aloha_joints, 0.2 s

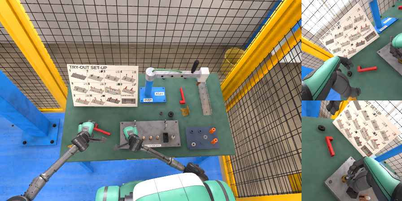R joints 30 0 -61 92 -2 -80 49, 413 135 71, -1 1 -100, 97 25 0, 13, tips 15 32 125, 24 60 125, 7 60 125, -10 43 56, -22 42 51. L joints 17 93 -34 127 51 -47 53, 413 329 172, 1 -1 -100, -100 0 -1, 68, tips 15 -6 124, 24 -88 125, 6 -89 125, -10 -40 66, -22 -39 60. Torso joints 381. Base. Camera 39 120 1336, 44 -10 -89, -6 -100 8
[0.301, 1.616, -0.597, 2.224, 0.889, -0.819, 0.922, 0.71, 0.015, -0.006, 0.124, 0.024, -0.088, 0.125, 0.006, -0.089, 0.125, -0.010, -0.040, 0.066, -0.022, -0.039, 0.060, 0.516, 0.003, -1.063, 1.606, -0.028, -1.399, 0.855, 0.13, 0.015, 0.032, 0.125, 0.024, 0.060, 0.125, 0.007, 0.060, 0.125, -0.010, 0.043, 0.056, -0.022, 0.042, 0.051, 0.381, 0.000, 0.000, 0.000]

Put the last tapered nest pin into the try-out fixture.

[0.302, 1.615, -0.597, 2.224, 0.889, -0.819, 0.921, 0.71, 0.015, -0.005, 0.124, 0.024, -0.089, 0.125, 0.006, -0.088, 0.125, -0.010, -0.040, 0.066, -0.022, -0.039, 0.060, 0.517, -0.002, -1.068, 1.589, -0.033, -1.397, 0.854, 0.00, 0.016, 0.041, 0.122, 0.023, 0.056, 0.123, 0.007, 0.055, 0.123, -0.011, 0.042, 0.056, -0.021, 0.041, 0.052, 0.381, 0.000, 0.000, 0.000]
